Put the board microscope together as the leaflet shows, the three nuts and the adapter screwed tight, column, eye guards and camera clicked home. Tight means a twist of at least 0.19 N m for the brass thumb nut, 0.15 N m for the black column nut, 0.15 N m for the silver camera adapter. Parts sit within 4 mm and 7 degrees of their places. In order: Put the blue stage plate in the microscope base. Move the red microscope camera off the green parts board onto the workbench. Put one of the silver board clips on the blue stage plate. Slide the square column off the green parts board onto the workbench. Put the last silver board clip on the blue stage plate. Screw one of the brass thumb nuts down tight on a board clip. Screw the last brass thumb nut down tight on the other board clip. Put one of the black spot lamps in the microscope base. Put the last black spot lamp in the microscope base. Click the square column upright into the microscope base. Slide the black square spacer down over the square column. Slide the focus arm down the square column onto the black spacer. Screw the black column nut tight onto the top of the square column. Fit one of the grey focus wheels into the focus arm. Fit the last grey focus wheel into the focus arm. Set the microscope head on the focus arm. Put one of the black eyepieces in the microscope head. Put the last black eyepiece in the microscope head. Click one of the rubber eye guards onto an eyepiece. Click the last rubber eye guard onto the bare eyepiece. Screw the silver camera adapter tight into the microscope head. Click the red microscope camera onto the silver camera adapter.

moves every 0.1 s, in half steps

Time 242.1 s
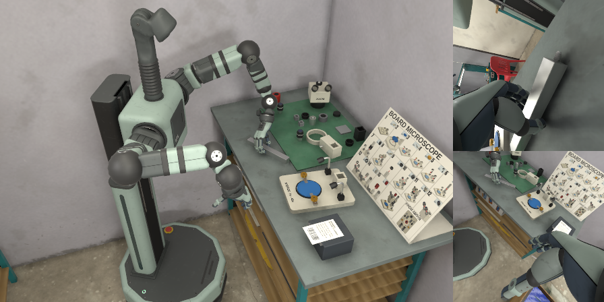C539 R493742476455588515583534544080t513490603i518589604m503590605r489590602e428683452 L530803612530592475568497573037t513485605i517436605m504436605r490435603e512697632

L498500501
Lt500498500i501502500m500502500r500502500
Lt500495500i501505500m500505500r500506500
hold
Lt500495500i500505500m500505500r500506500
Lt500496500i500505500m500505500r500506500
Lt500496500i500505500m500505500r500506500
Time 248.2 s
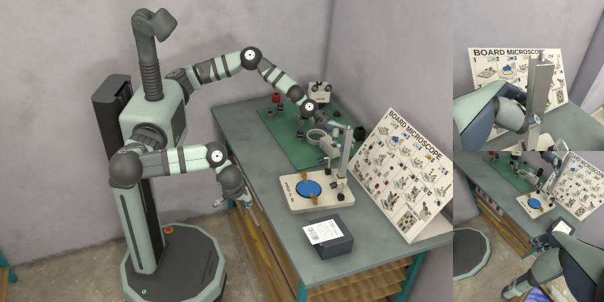C539 R493742476455588515583535544080t513490603i518589604m503590605r489590602e428683452 L599755553516558420402502482019t512478604i517447605m504446605r489448601e514701627

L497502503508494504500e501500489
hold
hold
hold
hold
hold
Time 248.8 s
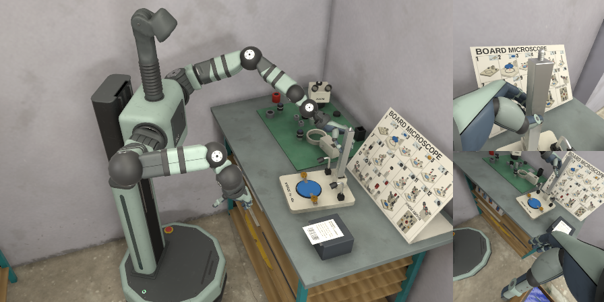C539 R493742476455588515583534544080t513490603i518589604m503590605r489590602e428683452 L599756553517562424402500479019t513478604i515447605m504446605r489449601e514700626

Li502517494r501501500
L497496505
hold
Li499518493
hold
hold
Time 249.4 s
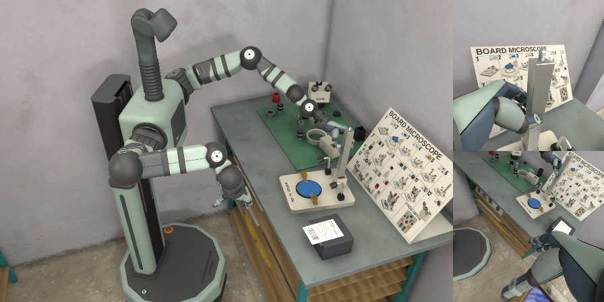C539 R493742476455588515583534544080t513490603i518589604m503590605r489590602e428683452 L599756553517562424402500479019t513478604i517446605m504446606r490448601e514700626

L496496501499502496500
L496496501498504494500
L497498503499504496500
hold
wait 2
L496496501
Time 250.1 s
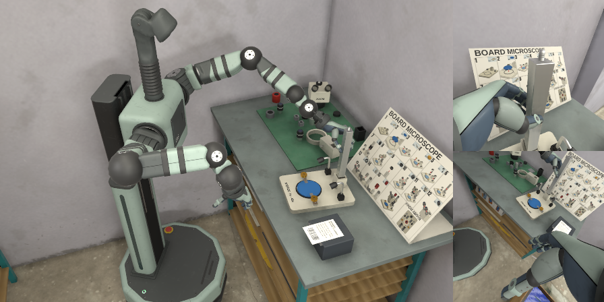C539 R493742476455588515583534544080t513490603i518589604m503590605r489590602e428683452 L598756553517561423402503481019t513478604i517446605m504446606r490448601e514701627

L498498501499500498500
L498502501
L497504503
L497504503
L497504503
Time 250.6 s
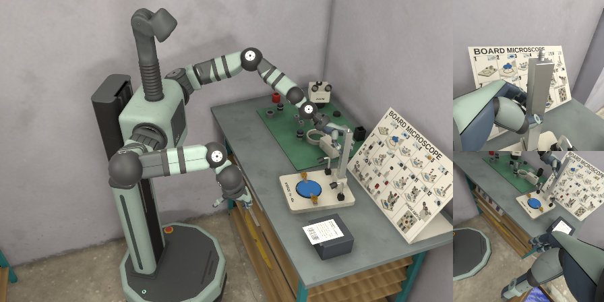C539 R493742476455588515583534544080t513490603i518589604m503590605r489590602e428683452 L598758553517561423402503481019t513478604i517446605m504446606r490448601e515702626

hold
hold
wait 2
L496512501
L496526501
L499536503
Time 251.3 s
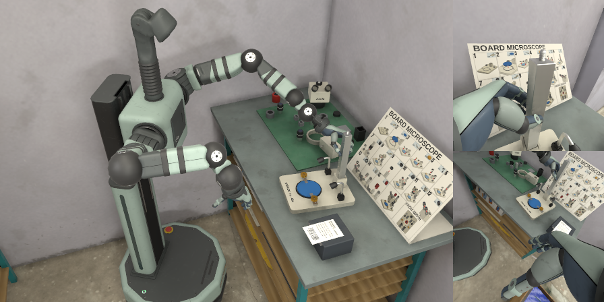C539 R493742476455588515583534544080t513490603i518589604m503590605r489590602e428683452 L598760553517561423402503481019t513478604i517447605m504446605r490448601e515704626

L499536503
L497532503
L496522501t504470487m500511495r500501500
L496516501
L496512501
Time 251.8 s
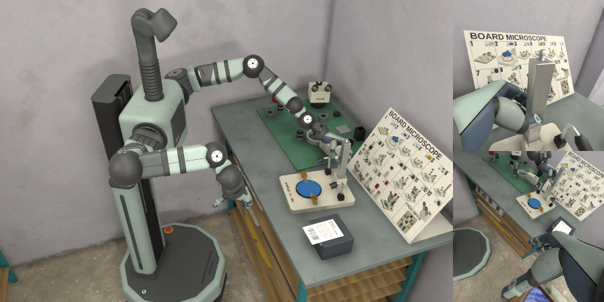C539 R493742476455588515583534544080t513490603i518589604m503590605r489590602e428683452 L598769553517561423402503481019t513478604i517446605m504446605r490448601e516709625

L497512503
L497516503
hold
hold
L497506503501500502500t501477492i500514495m500508496
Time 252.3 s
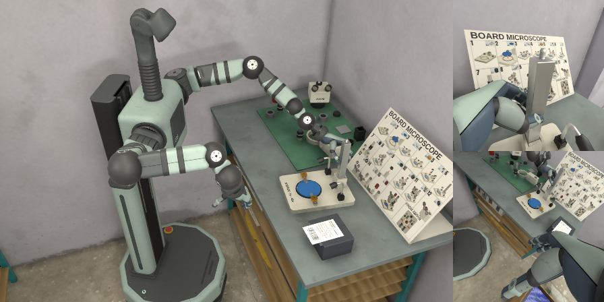C539 R493742476455588515583534544080t513490603i518589604m503590605r489590602e428683452 L599770553518560422402504481019t514478604i517446605m504446605r490448601e517710625

L497498503500500500500t500492498i500505499m500503499
L497498503t500501500i499500500m500499500r500499500
Li499499500
Lm500499500r500498500
L497498503t500500499i500499500m500499500r500498500
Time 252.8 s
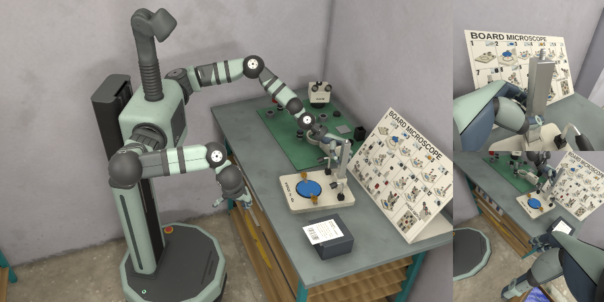C539 R493742476455588515583534544080t513490603i518589604m503590605r489590602e428683452 L598770553518560422402505481023t514480604i517444606m504444606r490448601e516710625

Lt500502500i500498500m500497500r500496500
L497496505t500506500i500493500m500494500r500493501
L496490514t499507500i500492499m500492499r500491501
L494484521t499504500m500495499r500492501
L493482523
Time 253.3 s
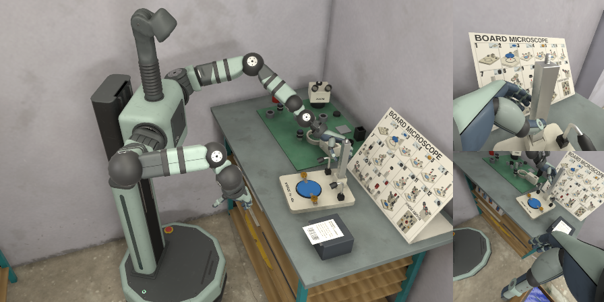C539 R493742476455588515583534544080t513490603i518589604m503590605r489590602e428683452 L598768556518560422402504481037t513486604i517436605m504436605r490437602e516708627

L494482521i500499500
L496490514
hold
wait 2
L496498501
L496496506
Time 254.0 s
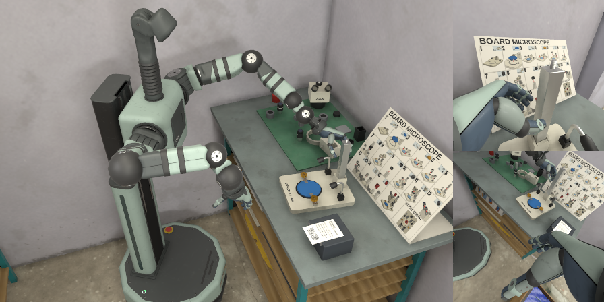C539 R493742476455588515583534544080t513490603i518589604m503590605r489590602e428683452 L597766558518560422402504481038t513486604i517435605m504436605r490436602e515706630

L495490523505502496500
L493482544515506495500
L491470576525512492500
L487460603534516489500
L483454619538516488500
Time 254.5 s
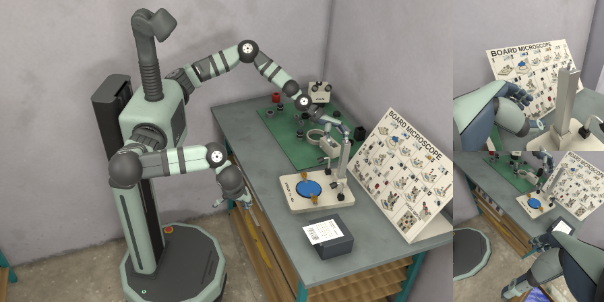C539 R493742476455588515583534544080t513490603i518589604m503590605r489590602e428683452 L596761573516572433401513490038t513486604i517435605m504436605r490436602e511697639

L481452624541518489500
L481452624543518488500e454454553
L483454623543518488500
L482456621541518489500
L483456617540518487500
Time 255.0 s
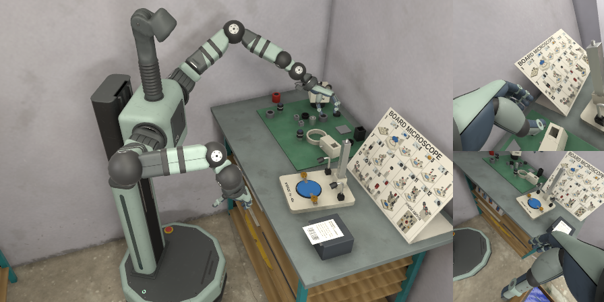C539 R493742476455588515583534544080t513490603i518589604m503590605r489590602e428683452 L591749608517591462404524513038t513486604i517435605m504436605r490436602e497684653

L484460606536516488500
L484464595533514492500
L489472571525510494500
L493482544517506495500
L497492522
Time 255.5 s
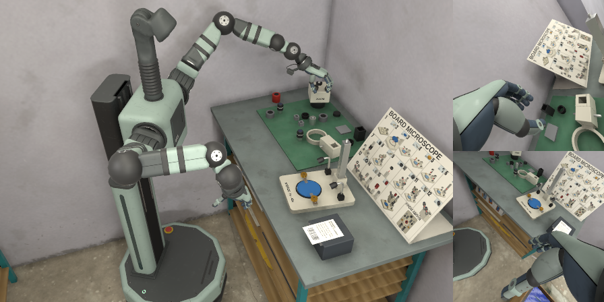C539 R493742476455588515583534544080t513490603i518589604m503590605r489590602e428683452 L588741630522596485408525531038t513486604i517435605m504436605r490436602e489678658

hold
hold
hold
L496498499
B500500499
B500502492
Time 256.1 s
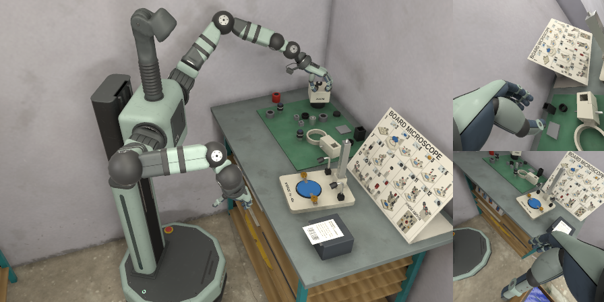C539 R493742476455588515583535544080t513490603i518589604m503590605r489590602e428683452 L588741631522597486408525531038t513486604i517435605m504436605r490436602e488678658

B500507480
B500512465
B500516452
B500519442
B501521435
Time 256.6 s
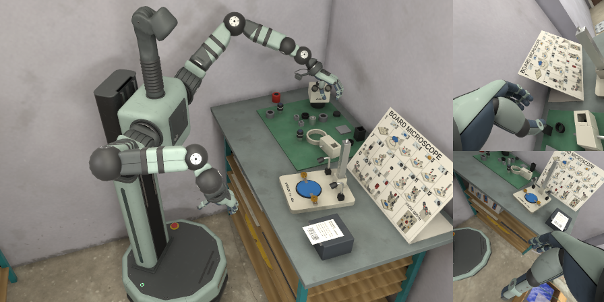C539 R480742472458588521588534532080t513490603i518589604m503590605r489590602e413683458 L596741612520597483414525544038t513486604i517435605m504436605r490436602e502678653

B501523430
B501524427
B501523429
B501521434
B500518442
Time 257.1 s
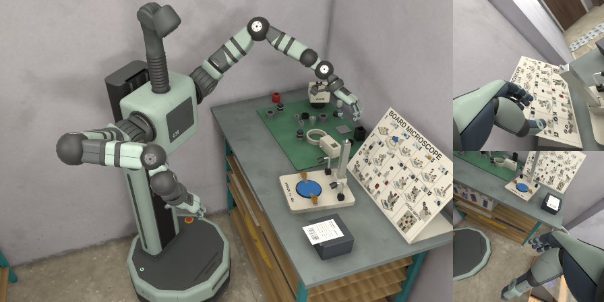C539 R456742471465588532594534507080t513490603i518589604m503590605r489590602e387683475 L605741575515597478428525565038t513486604i517435605m504436605r490436602e524678639

B500515452
B500511465
B500507479
hold
hold
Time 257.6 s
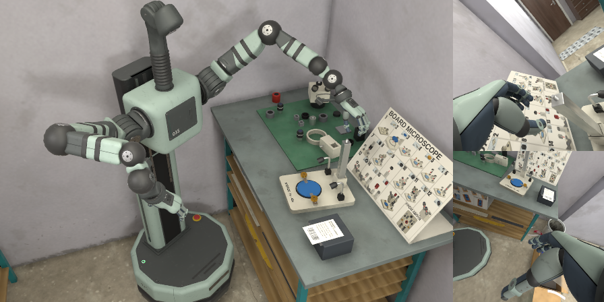C539 R445742472469588536594534497080t513490603i518589604m503590605r489590602e378683484 L606741559512597477436525573038t513486604i517435605m504436605r490436602e533678631

hold
hold
hold
hold
L499510517503502495500t500503500i500497500m499496500r500496500
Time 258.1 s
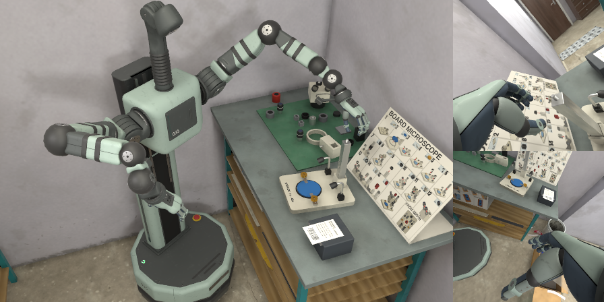C539 R445742472469588536594534497080t513490603i518589604m503590605r489590602e378683484 L605741559512597477436525573038t513486604i517435605m504436605r490436602e533678632

L501524537505504490500t500504500i500496500m499495500r500495500
L503540562507506483500
L508556584512508477500
L515566598517510474500r500499500
L520568603519510473500
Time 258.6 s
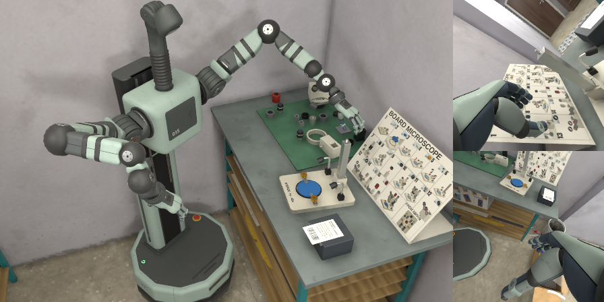C539 R445742472469588536594534497080t513490603i518589604m503590605r489590602e378683484 L608753577527595485446528579046t513490604i517432605m503431605r490431602e532681642

L526568601521512472500
L530568602525512473500
L539564601527512472500
L544560599529512472500
L548558596529514474500e520552510
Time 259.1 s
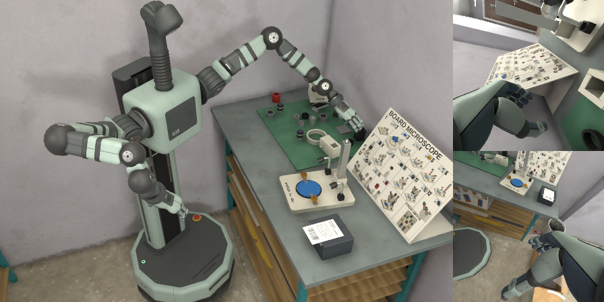C539 R446742472469588536594534497080t513490603i518589604m503590605r489590602e378683484 L620773607553585504463518591046t513490604i517432605m503431605r490431602e536691648

L552554590529516474500e521560508
L551546580530514476500e523558499
L547538567527512479500
L536526547520510483500
L522516531513508489500
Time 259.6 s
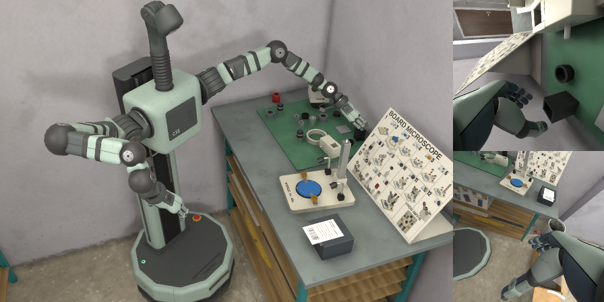C539 R446742472469588535594535497080t513490603i518589604m503590605r489590602e378683484 L633783625568572515476503597046t513490604i517432605m503431605r490431602e541706648

L509506516
hold
hold
hold
L497496499502500499500
L497500499
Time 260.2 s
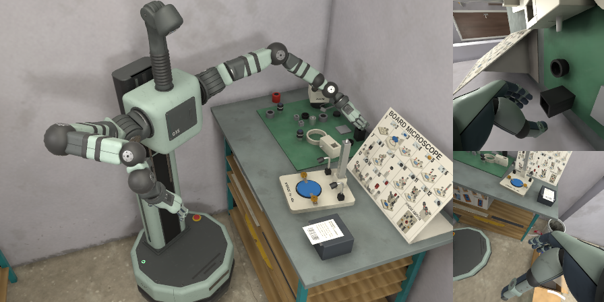C539 R446742472469588535594535497080t513490603i518589604m503590605r489590602e378683484 L634784627569570516478500597046t513490604i517432605m503431605r490431602e542708648

L496512499
L495524497
L494534496
L493540498501498497500
L494536500
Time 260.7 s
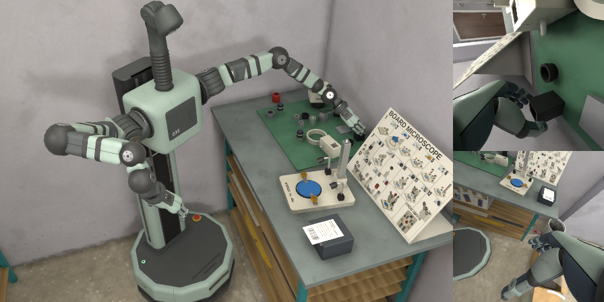C539 R446742472469588535594535497080t513490603i518589604m503590605r489590602e378683484 L634791626570570517477499597046t513490604i517432605m503431605r490431602e543713646

L496524499500500500500
L498512501
hold
hold
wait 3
L497496497
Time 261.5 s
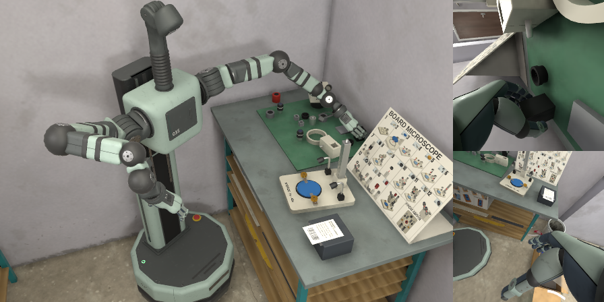C539 R446742472469588535594535497080t513490603i518589604m503590605r489590602e378683484 L633795626570570517477499597046t513490604i517432605m503431605r490431602e544716646

L496496495
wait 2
L498498501
Lt500498500i500502500m500501500r500502500
Lt500494500i500505500m500504500r500505500
hold
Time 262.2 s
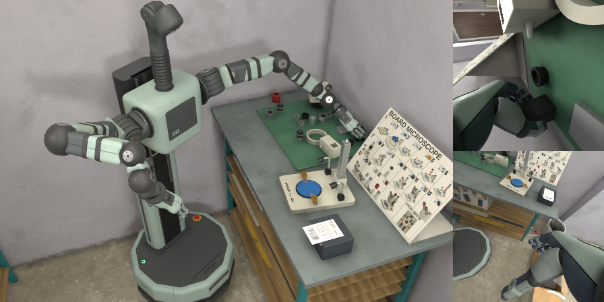C539 R446742472469588535594535497080t513490603i518589604m503590605r489590602e378683484 L633795626570570517477499597042t513488604i517433605m503432605r490433602e544716645

Li500505500m500504500r500505500
Lt500496500i500504500m500504500r500505500
Li500504500m500504500r500505500
Lt500500501i500504500m500504500r500505500
Lt500502500i500499500m500504500r500503500
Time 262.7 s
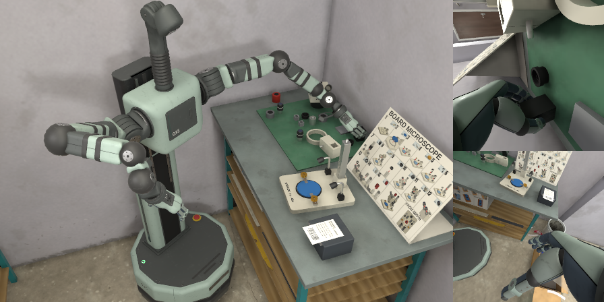C539 R446742472469588535594535497080t513490603i518589604m503590605r489590602e378683484 L633795626570570517477499597033t513484605i517439605m503439605r490440602e544716645

Lm500504500r500499500
Lm500504500
L498496501t500492499i500504500m501500500r500501500
L498482501t501479496i500511498m501503499r500503499
L498468501t503468490i500517495m500507497r500505499
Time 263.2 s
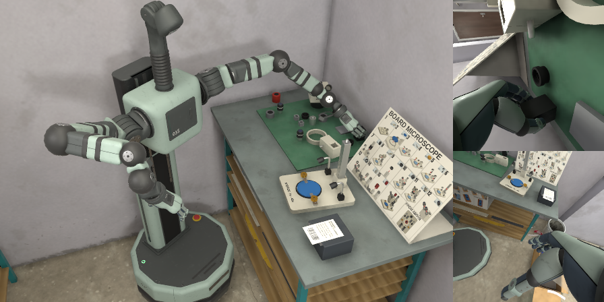C539 R446742472469588535594535497080t513490603i518589604m503590605r489590602e378683484 L634794626570570517477499597031t513483604i517440605m504440605r489440602e544715646

L496462499t502469489i500518495m500510497r500505499
L496466499t502469488i500519494m500511496
L496478499
L498492501r501505499
hold
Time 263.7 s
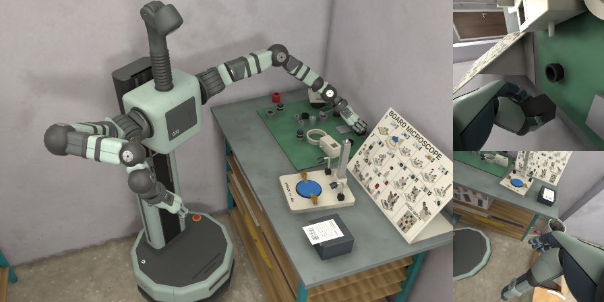C539 R446742472469588535594535497080t513490603i518589604m503590605r489590602e378683484 L633788626570570517477499597029t514482604i518440605m503441605r489441602e542709647

L498498501
L496494499
L494478494
L491454484498502501500
L485422473e481440506
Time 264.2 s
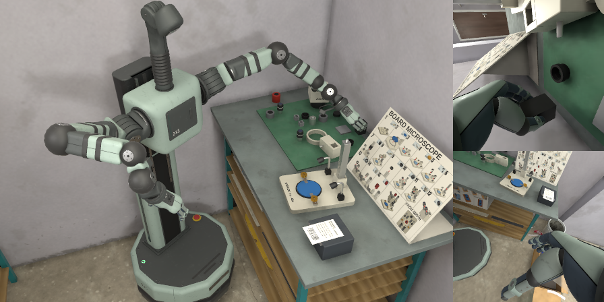C539 R446742472469588535594535497080t513490603i518589604m503590605r489590602e378683484 L633783624569570516478500597029t514482604i518440605m503441605r490441602e541705647

L478396465498504501500e472420503
L475380460497504499500
L475376460496504501500
L476374457496504501500
L475378455496504501500
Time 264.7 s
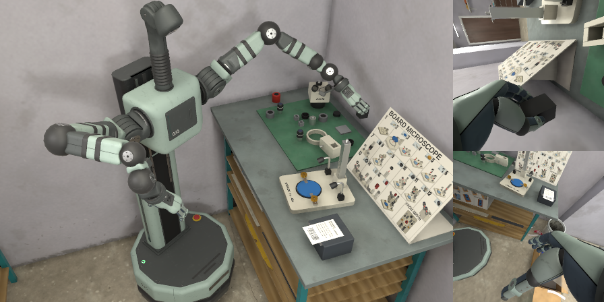C539 R445742472469588536594535497080t513490603i518589604m503590605r489590602e378683484 L628756615570571512481503598029t514482604i518440605m503441605r490441602e532683645

L468388445496504501500t500470489
L458402429497506503500e459442477
L446432410497508503500e464452472
L437464396499508503500e471460461
L433484389499508503500
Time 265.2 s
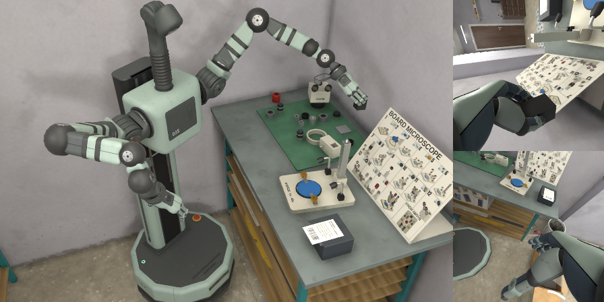C539 R445742472469588535594535497080t513490603i518589604m503590605r489590602e378683484 L615731592569572505487505599029t514482604i518440605m503441605r490441602e521668638

L432494387501506502500
L432500385504506501500
L434500387506504498500
L447500393509500495500
L459502406512498492500
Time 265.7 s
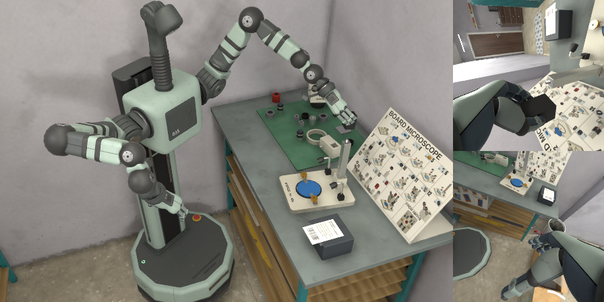C539 R445742472469588535594535497080t513490603i518589604m503590605r489590602e378683484 L598730561570571506490501600029t514482604i518440605m503441605r490441602e514660619

L475510435508498493500
L489516466505500496500
L497512490
hold
hold
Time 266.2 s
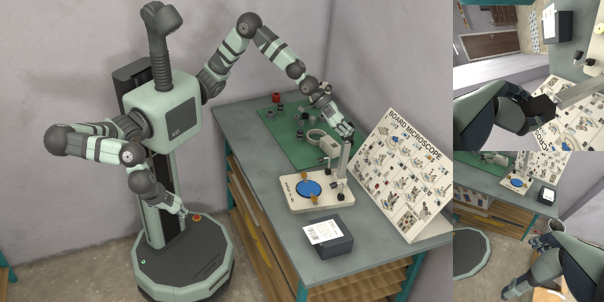C539 R445742472469588536594535497080t513490603i518589604m503590605r489590602e378683484 L595733551572569510490496599029t514482604i518440605m503441605r490441602e513660609

hold
hold
hold
L501500504
L502500506
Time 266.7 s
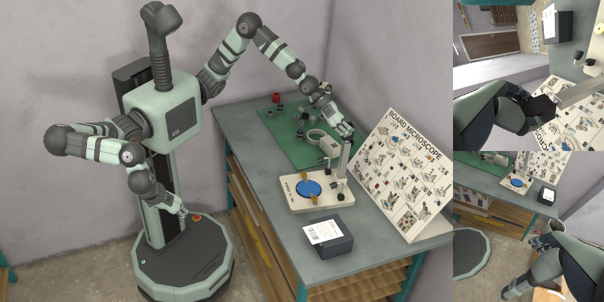C539 R445742472469588536594534497080t513490603i518589604m503590605r489590602e378683484 L595733551572569510490496599029t514482604i518440605m503441605r490441602e513660609

hold
hold
hold
L502508499500498500500
L505518496500496500500
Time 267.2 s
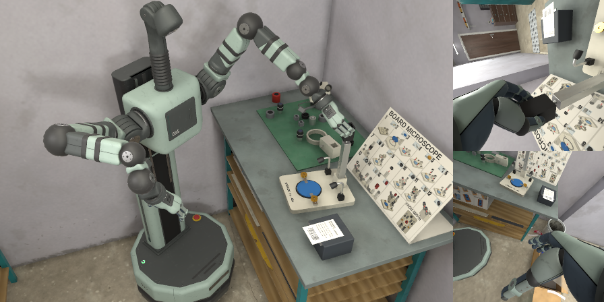C539 R445742472469588536594534497080t513490603i518589604m503590605r489590602e378683484 L596734551572569511489496599029t514482604i518440605m503441605r490441602e513660608

L506522498
L503518501
L499514503
L497508503
L499506503
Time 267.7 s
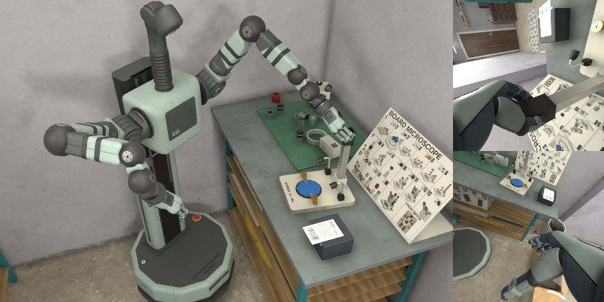C539 R445742472469588536594534497080t513490603i518589604m503590605r489590602e378683484 L596739551572569511488496599029t514482604i518440605m503441605r490441602e515662606

L499506503t499470489i499519494m501512496e511506503
hold
hold
hold
hold
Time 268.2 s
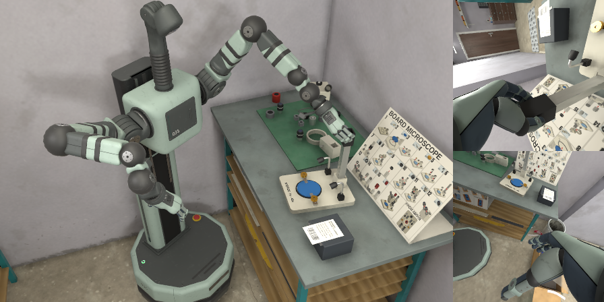C539 R445742472469588536594534497080t513490603i518589604m503590605r489590602e378683484 L596740551572569511488496599029t513482604i518441605m504441605r490441602e516663607

L499516503
L499536503
L501552504
L501558502
L499560503
